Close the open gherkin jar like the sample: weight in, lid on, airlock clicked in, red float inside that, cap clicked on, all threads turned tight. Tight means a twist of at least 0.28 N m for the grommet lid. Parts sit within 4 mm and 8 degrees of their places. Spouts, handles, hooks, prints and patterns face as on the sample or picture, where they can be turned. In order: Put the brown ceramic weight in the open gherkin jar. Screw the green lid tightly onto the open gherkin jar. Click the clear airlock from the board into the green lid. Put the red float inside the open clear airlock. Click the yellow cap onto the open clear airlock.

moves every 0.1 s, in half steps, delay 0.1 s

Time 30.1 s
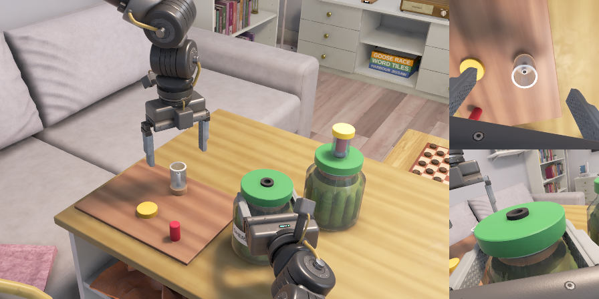C531 R524637439481499598598500519083e530605315 L481642476500600500585500552109e428541472

L503500500
hold
hold
L500518500500500500460
L498540501500500500460
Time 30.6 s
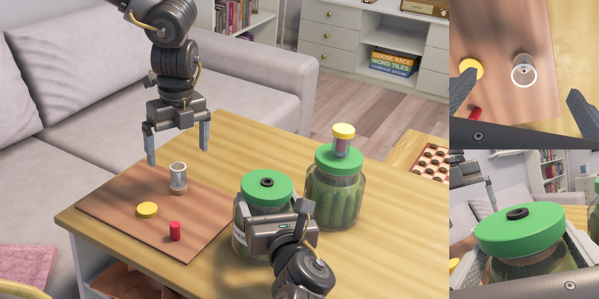C531 R524637439481499598598500519083e530605315 L481642476500600500585500552109e428541472

L498560501500500500460
L500566503500500500460
L501558502500500500471
L500540500
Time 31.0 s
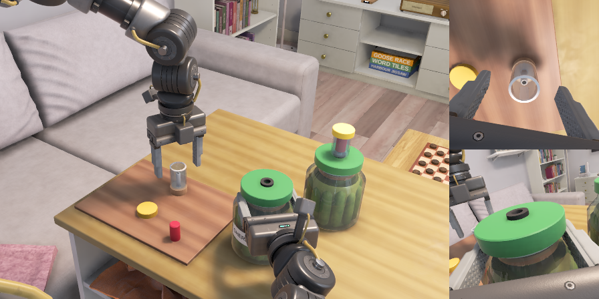C531 R524637439481499598598500519083e530605315 L481653476500600500585500552072e430548471

L500520500
hold
hold
L500500500
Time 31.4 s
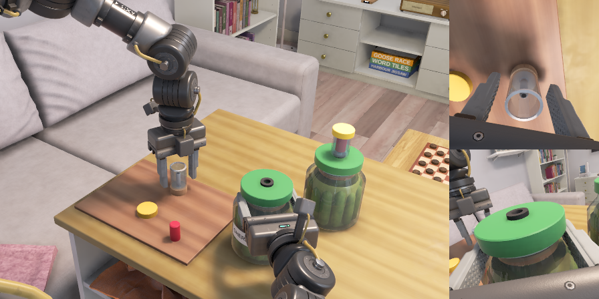C531 R524637439481499598598500519083e530605315 L481658476500600500585500552057e431552471

hold
hold
hold
L500500500500500500470
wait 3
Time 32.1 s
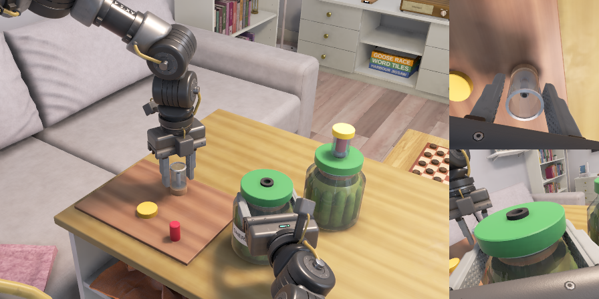C531 R524637439481499598598500519083e530605315 L481658476500600500585500552039e431552471

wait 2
L501498502500500500491
L501482502
L503462500
L506436495
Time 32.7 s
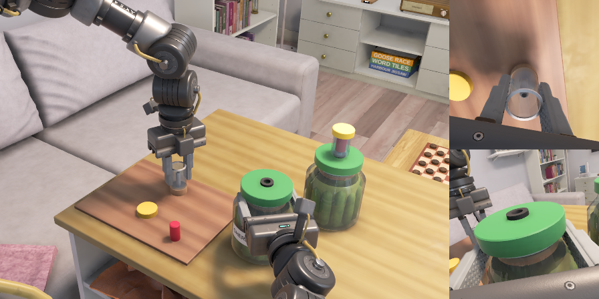C531 R524637439481499598598500519083e530605315 L481657476500600500585500552033e431551471

L513418487
L530412474
L546416458
L559426449
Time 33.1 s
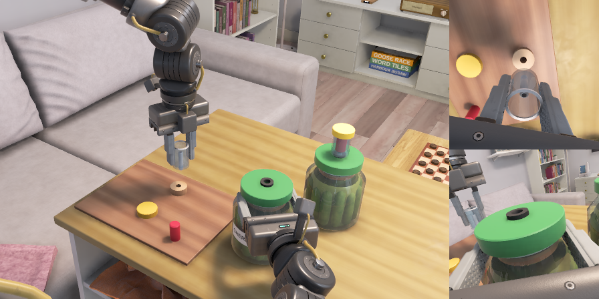C531 R524637439481499598598500519083e530605315 L484642474501600500585499552033e430541471

L564430442
L565436441
L570438440
L570442440
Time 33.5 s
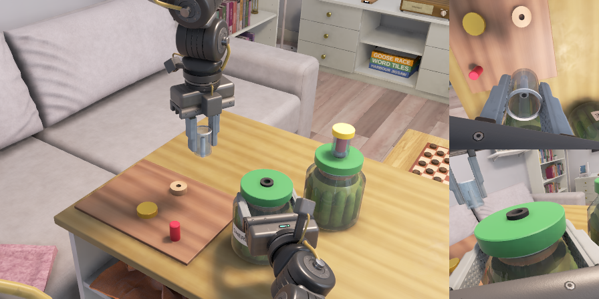C531 R524637439480499598598500520083e530605315 L496627462500600500585500552033e440533464

L571440439
L569442438
L569448438
L565464441
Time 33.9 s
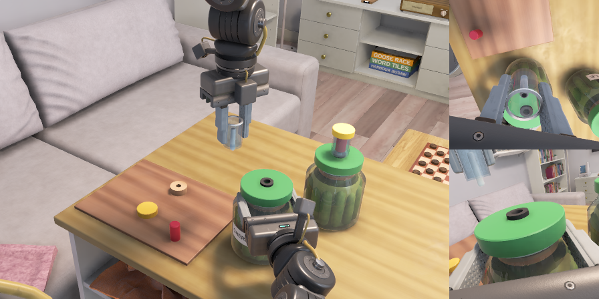C531 R524637439480499598598500520083e530605315 L510614449500600500585500552033e452527453

L560484447
L547514460
L535542473
L517552486
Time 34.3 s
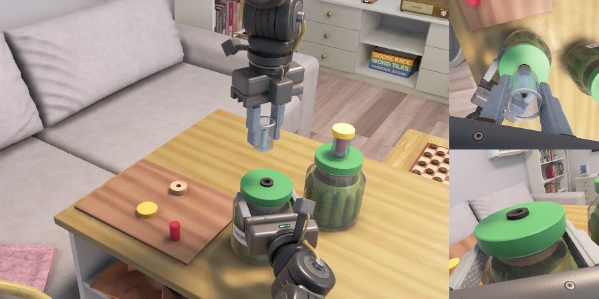C531 R524637439480499598598500520083e530605315 L522610438500600500585500552033e463526440

L508544497
L501526502
hold
hold
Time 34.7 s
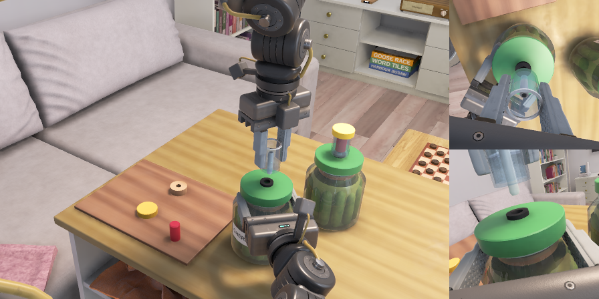C531 R524637439480499598598500520083e530605315 L525619437500600500585500552033e465532437

hold
L497514502
L496528501
L496534501
